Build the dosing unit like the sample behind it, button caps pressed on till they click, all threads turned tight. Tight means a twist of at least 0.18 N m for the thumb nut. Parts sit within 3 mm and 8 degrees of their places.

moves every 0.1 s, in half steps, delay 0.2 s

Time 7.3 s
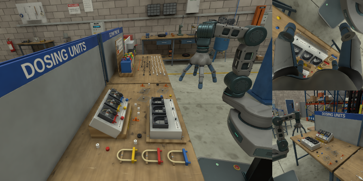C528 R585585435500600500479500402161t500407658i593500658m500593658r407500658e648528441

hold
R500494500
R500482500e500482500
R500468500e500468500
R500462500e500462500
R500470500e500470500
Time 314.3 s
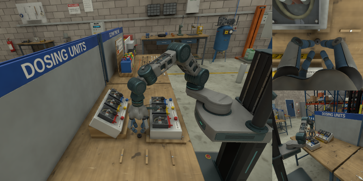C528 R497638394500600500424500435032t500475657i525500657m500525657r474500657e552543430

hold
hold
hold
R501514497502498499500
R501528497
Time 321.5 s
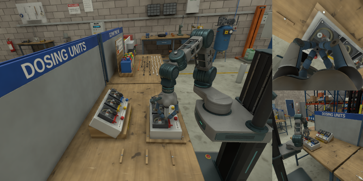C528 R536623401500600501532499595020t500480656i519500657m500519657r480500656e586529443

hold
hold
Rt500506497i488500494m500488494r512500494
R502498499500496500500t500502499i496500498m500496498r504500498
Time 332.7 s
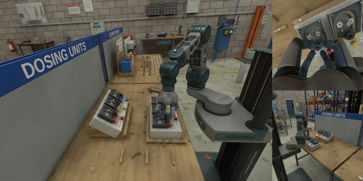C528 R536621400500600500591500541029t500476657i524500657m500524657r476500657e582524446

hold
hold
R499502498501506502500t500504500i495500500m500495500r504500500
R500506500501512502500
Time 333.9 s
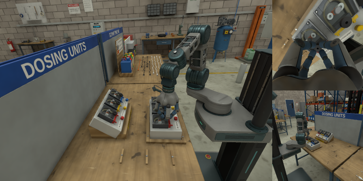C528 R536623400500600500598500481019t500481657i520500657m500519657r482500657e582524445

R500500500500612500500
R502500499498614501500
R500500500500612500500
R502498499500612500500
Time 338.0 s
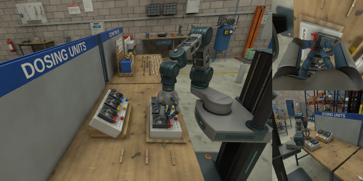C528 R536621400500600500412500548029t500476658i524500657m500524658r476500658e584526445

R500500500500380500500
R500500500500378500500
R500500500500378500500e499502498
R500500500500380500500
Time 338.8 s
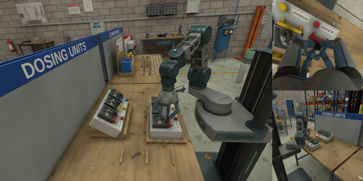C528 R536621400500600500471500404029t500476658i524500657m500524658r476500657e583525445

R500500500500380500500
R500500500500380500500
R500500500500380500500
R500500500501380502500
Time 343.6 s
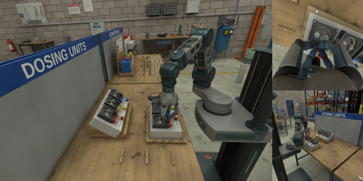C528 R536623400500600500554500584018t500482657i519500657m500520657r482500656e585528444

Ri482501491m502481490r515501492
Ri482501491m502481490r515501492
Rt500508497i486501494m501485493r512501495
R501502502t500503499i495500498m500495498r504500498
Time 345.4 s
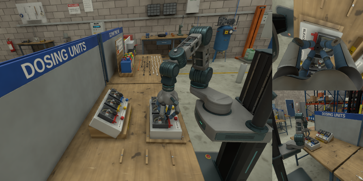C528 R536621400500600500413500548029t500476657i524500658m500524657r477500657e584526445

R500500500500388500500
R500500500500388500500
R499500498500388500500
R500500500500388500500
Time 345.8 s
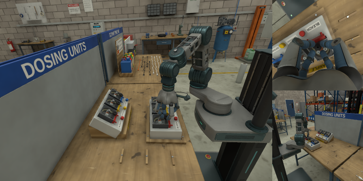C528 R536621400500600500405500469029t500476657i524500658m500524657r477500657e584526445

R500500500500388500500
R500500500500388500500
R500500500501390502500
R500500500501390502500
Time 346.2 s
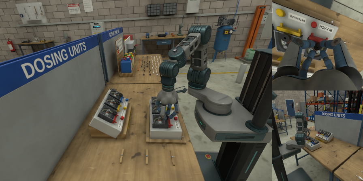C528 R536621400500600499458500409029t500476657i524500658m500524657r477500657e583525446

R500500500500388500500e502502499
R500500500500388500500
R500500500500388500500
R500500500500388500500
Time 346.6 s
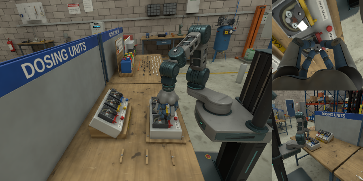C528 R536621400500600500538500407029t500476657i524500658m500524657r477500657e582524446

R500500500500388500500
R500498500498388501500
R500500500500388500500
R500504500501388502500
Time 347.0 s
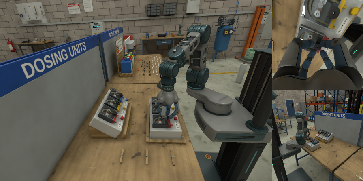C528 R536621400501600500594499465029t500476657i524500658m500524657r477500657e582524446

R500506500500396500500
R500504500500434500500
hold
hold
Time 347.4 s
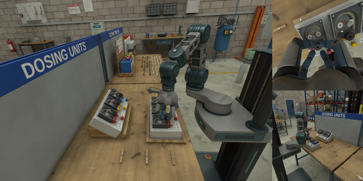C528 R536621400501600500590499543029t500476657i524500658m500524657r477500657e581524445

hold
R500506500498506501500t500505500i494500500m500495500r504500500
R500510500498512501500
R501508502500514500500t500505500
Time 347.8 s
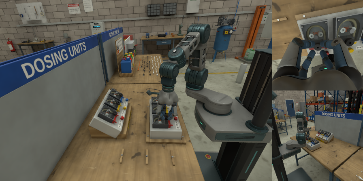C528 R536621400500600500585500552029t500476657i524500658m500524657r477500657e581523445

R500504500500520500500t500501500i500500499m500501500r504500500
R500504500500554500500t500506497i489500495m500490496r509500496
R500504500500592500500t500512494i479500489m500480490r518500491e505508497
R500504500500610500500t500517490i471500483m500472483r525500484
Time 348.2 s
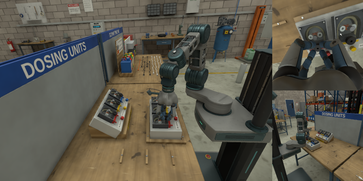C528 R536623400500600499590500543023t500480658i521500658m500521658r479500657e581524445

R502502499500614500500t500516491i472500484m500473484r524500485
R500502500499614498500i473500484m500475485r524500486
R500502500499612498500
R502502499500612500500
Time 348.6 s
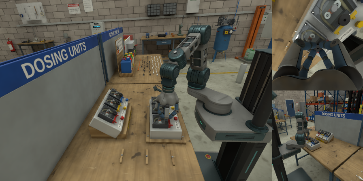C528 R536623400499600500596500472018t500482656i519500657m500519657r482500656e582524445

R502502499500612500500
R502502499499612498500
R502502499499612498500
R501502497499612498500e504508498
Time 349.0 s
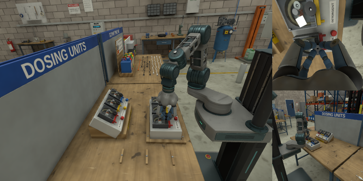C528 R536623400499600500544500410018t500482656i519500657m500519657r482500656e582524445

R501502497500612500500
R501502497500612500500
R499502498499612498500
R499502498497614499500
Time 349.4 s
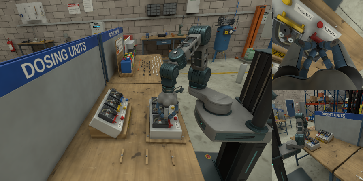C528 R536623401499600500464500407018t500482656i519500657m500519657r482500656e583525445

R499502498498614501500
R499502498500612500500
R499502498499612498500e505508497
R499502498497612499500
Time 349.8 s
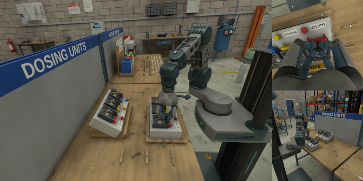C528 R536623400499600500407499463018t500482656i519500657m500519657r482500656e583526445

R499502498498612501500
R499502498500612500500
R499502498500614500500
R499502498500614500500
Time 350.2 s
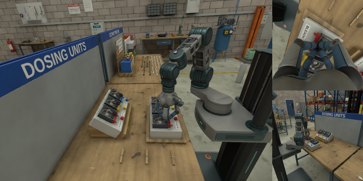C528 R536623400500600500410500543018t500482656i519500657m500519657r482500656e584527445

R499502498498612501500e508508498
R500502500498612501500
R500502500498612501500
R500502500499612498500
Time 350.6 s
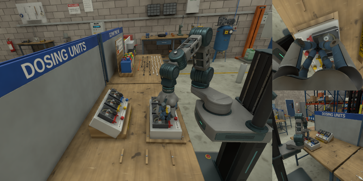C528 R536623400500600500470500595018t500482656i519500657m500519657r482500656e585527444

R500502500500606500500
R500502500500570500500
Rt500514493m501474485
hold
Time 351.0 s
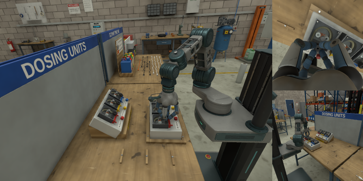C528 R536623400500600500547501588019t500482656i519500657m500520657r482500656e585528444

hold
R500502500500504500500t500507497i485500493m501486493r512500494
R500500500t500501500i499500500m500501500r499500500
Rt500498500i502500500m500502500r498500500
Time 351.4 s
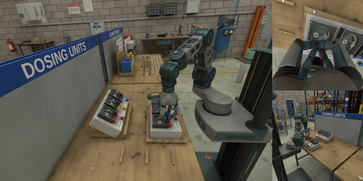C528 R536623400500600499557501582019t500482656i520500657m500520657r482500656e585528444

Rt500497500i503500500m500502500r497500500
R501500502i502500499
hold
R500496500t500495500i506500500m500505500r495500500
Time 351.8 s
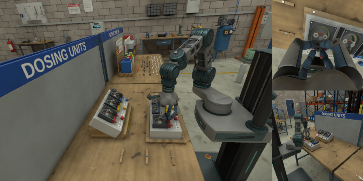C528 R536623400500600499558501581025t500480656i523500658m500523657r479500656e585528444

R500482500t500482501i518500500m500518500r482500501
R500464500t500478501i521500500m500520500r479500501
R500438500m500516500r482500501
R500418500
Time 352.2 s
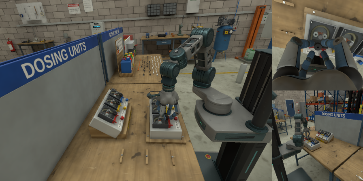C528 R536620400500600499558501581045t500468657i532500658m500532658r469500657e586528445

R500412500t500497500i503500500m500504500r496500500e515492510
R500416500e511496508
R502434499
R499456498
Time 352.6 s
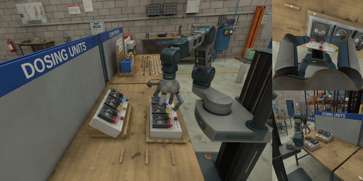C528 R536603400499600499559501581069t500456657i544500658m500544657r456500658e589526448

R500480500
R500494500
hold
hold
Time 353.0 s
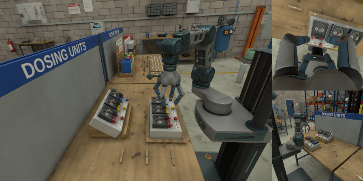C528 R536595400499600499558501581070t500456657i544500658m500545657r456500658e590525449

R500500500
hold
hold
hold
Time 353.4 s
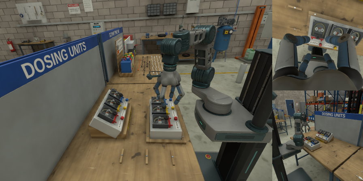C528 R536595400500600499558501581070t500456657i544500658m500545657r456500658e590525449

hold
hold
hold
hold
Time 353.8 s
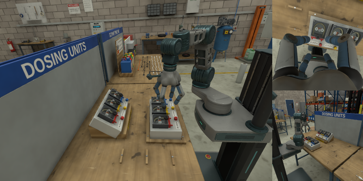C528 R536595400500600499558501581070t500456657i544500658m500545657r456500658e590525449

done
